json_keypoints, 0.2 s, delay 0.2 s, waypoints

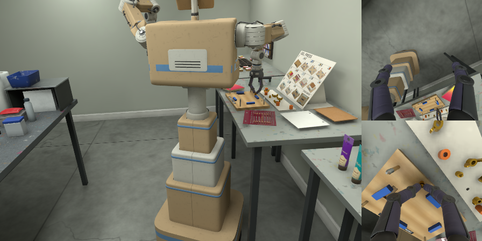R 451 -260 868, 0 0 -100, -35 -94 0, 4, tips 0 -9 147, 0 11 148. L 392 429 1130, 0 0 -100, 99 -12 0, 126, tips 0 75 146, 0 -74 147. Base. Camera -1276 -420 1412, 85 35 -40, 35 -93 -6
{"right": {"points": [450.0, -260.0, 987.6, 454.7, -249.1, 867.6, 446.5, -271.4, 867.6], "thumb": [0.0, -9.5, 146.6], "index": [0.0, 10.8, 147.6]}, "left": {"points": [392.4, 429.2, 1250.2, 464.7, 420.6, 1130.1, 319.6, 437.7, 1130.3], "thumb": [0.0, 74.6, 146.0], "index": [0.0, -74.0, 146.6]}, "base": [0.0, 0.0, 0.000]}

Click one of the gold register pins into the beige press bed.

{"right": {"points": [449.8, -259.7, 981.9, 453.8, -250.5, 861.9, 446.8, -269.3, 861.9], "thumb": [0.0, 27.0, 118.3], "index": [0.0, -40.5, 100.7]}, "left": {"points": [392.4, 429.7, 1249.9, 464.7, 420.4, 1129.8, 319.7, 438.6, 1130.0]}, "base": [-0.3, -0.2, 0.001]}
